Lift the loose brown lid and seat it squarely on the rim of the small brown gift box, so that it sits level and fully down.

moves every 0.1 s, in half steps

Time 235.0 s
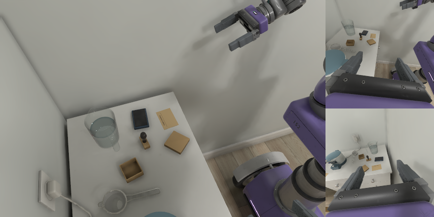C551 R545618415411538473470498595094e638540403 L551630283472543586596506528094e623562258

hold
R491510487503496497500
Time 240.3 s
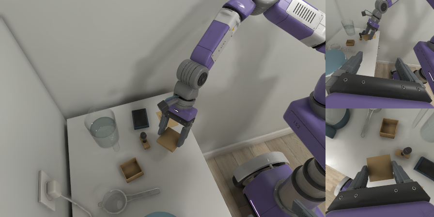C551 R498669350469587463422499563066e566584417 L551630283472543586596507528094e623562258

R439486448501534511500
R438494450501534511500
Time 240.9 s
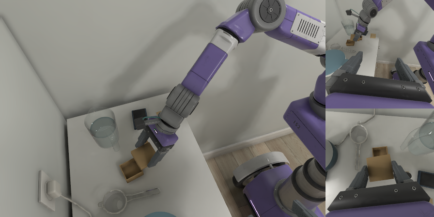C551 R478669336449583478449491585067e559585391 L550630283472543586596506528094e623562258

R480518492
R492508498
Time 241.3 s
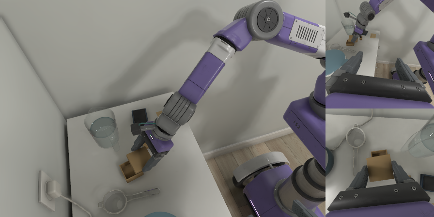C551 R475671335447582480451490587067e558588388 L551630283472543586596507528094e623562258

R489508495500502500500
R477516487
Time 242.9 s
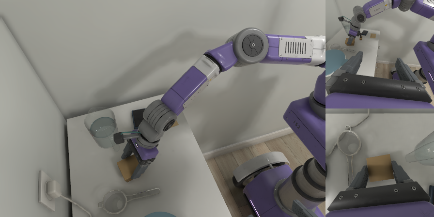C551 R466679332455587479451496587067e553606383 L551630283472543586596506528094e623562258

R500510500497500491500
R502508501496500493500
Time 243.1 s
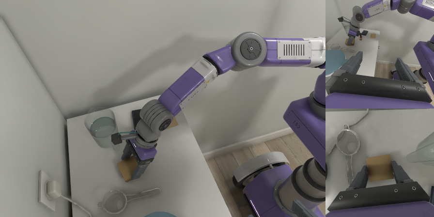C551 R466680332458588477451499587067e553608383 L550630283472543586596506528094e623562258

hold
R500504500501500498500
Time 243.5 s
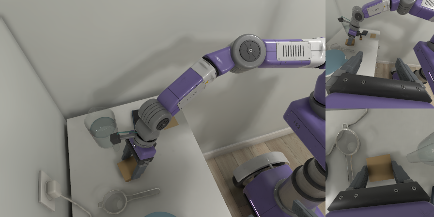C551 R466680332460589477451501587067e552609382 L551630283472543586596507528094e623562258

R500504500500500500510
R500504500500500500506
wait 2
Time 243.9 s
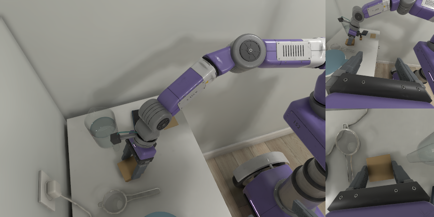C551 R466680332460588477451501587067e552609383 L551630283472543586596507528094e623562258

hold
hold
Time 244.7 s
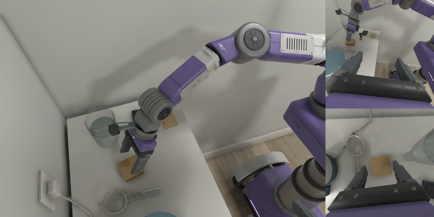C551 R468668333459588477451501587073e554600386 L550630283472543586596506528094e623562258

R537420522
R535434521
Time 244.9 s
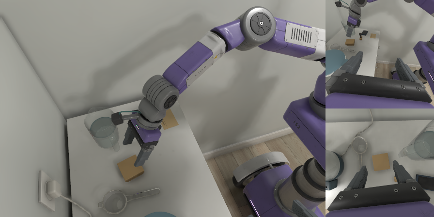C551 R472659335459588477451500587074e557592390 L551630283472543586596506528094e623562258

R530452518
R518474510
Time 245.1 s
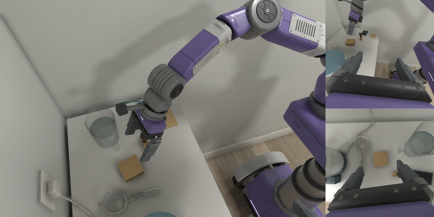C551 R475653337459588477451500587094e559587394 L551630283472543586596507528094e623562258

hold
R500500500
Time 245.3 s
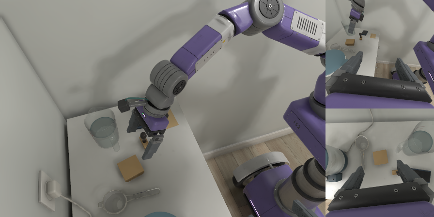C551 R476652338460588477451500587094e559586395 L551630283472543586596507528094e623562258

hold
hold
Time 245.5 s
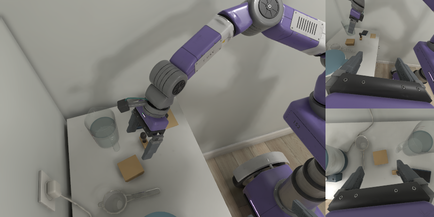C551 R476652338460589477451501587094e559586395 L550630283472543586596506528094e623562258

hold
hold
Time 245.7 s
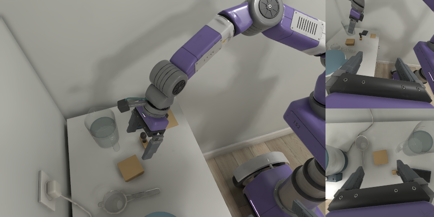C551 R476652338460589477451501587094e559586394 L551630283472543586596506528094e623562258

hold
hold
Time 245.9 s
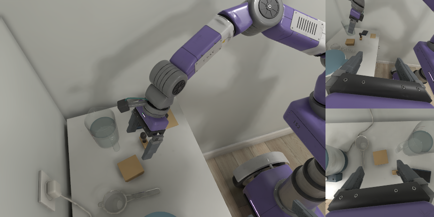C551 R476652338460589477451501587094e559586394 L550630283472543586596506528094e623562258

hold
hold
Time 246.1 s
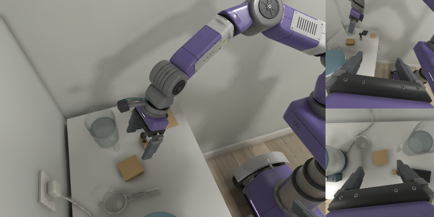C551 R476652338460589477451501587094e559586394 L551630283472543586596506528094e623562258

done
